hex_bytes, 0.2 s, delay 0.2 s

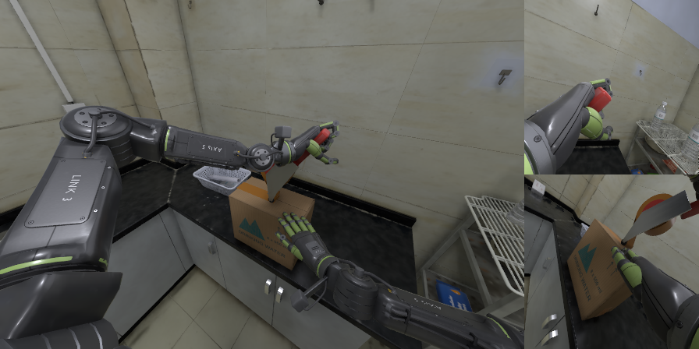R 95 492 314, -16 89 42, -32 -45 83, 32, tips 55 104 74, 27 145 95, 4 158 97, -18 148 93, -41 126 81. L 206 202 419, 93 33 -15, -30 49 -82, 13, tips -5 -25 121, 27 -65 79, 5 -40 66, -9 -34 62, -20 -34 61. Base. Head 23 34. Camera 1455, 0 55 83, 100 0 0

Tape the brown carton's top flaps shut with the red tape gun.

800800800800800800B2F8008008008017F88108008008008008008008057EC81081A8228677FA7EA809E54800800800800800800800800800800800800800800800800800800800800
